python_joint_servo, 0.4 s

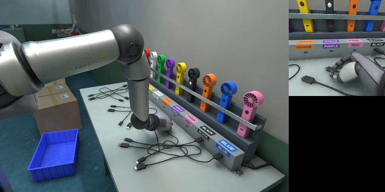R joints 106 3 12 97 -4 46 47, 576 -36 811, 38 63 -68, 85 -52 0, 4, tips 13 28 103, 14 50 105, 5 38 53, -8 36 47. Torso joints 778. Base. Camera 170 -573 1269, 45 78 -43, 87 -49 1
arm.servo_j([1.844, 0.044, 0.214, 1.689, -0.074, 0.808, 0.819])
arm.gripper.move(0.004)
arm.move_thumb(0.013, 0.028, 0.103)
arm.move_index(0.014, 0.050, 0.105)
arm.move_middle(0.005, 0.038, 0.053)
arm.move_ring(-0.008, 0.036, 0.047)
torso.move(0.778)
base.move(0.000, 0.000, 0.000)

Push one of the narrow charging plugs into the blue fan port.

arm.servo_j([1.844, 0.044, 0.214, 1.690, -0.073, 0.809, 0.819])
arm.gripper.move(0.012)
arm.move_thumb(0.013, 0.021, 0.103)
arm.move_index(0.013, 0.058, 0.105)
arm.move_middle(0.005, 0.037, 0.057)
arm.move_ring(-0.008, 0.034, 0.051)
